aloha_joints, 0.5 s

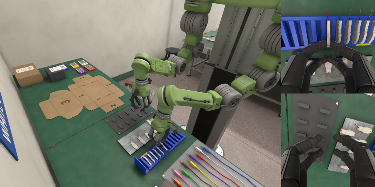R joints -3 -20 76 58 115 154 12, 478 -178 100, 0 0 -100, -27 96 0, 21, tips 19 -19 146, 18 18 147, -18 18 147, -18 -19 146. L joints -25 3 46 60 131 129 -23, 525 1 36, 11 0 -99, 99 -2 11, 1, tips 19 9 146, 18 -8 146, -18 -6 145, -18 5 146. Torso joints 669. Base. Camera 897 277 636, -55 -60 -59, -75 66 2
[-0.438, 0.049, 0.807, 1.040, 2.289, 2.251, -0.405, 0.01, 0.019, 0.009, 0.146, 0.018, -0.008, 0.146, -0.018, -0.006, 0.145, -0.018, 0.005, 0.146, -0.049, -0.341, 1.333, 1.019, 2.009, 2.684, 0.215, 0.17, 0.019, -0.019, 0.146, 0.018, 0.018, 0.147, -0.018, 0.018, 0.147, -0.018, -0.019, 0.146, 0.669, 0.000, 0.000, 0.000]

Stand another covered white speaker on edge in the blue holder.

[-0.433, 0.043, 0.796, 1.048, 2.302, 2.232, -0.403, 0.00, 0.019, -0.001, 0.142, 0.018, 0.007, 0.139, -0.018, 0.008, 0.139, -0.018, -0.008, 0.139, -0.049, -0.341, 1.332, 1.021, 2.010, 2.684, 0.216, 0.17, 0.019, -0.019, 0.146, 0.018, 0.018, 0.147, -0.018, 0.019, 0.147, -0.018, -0.018, 0.147, 0.669, 0.000, 0.000, 0.000]
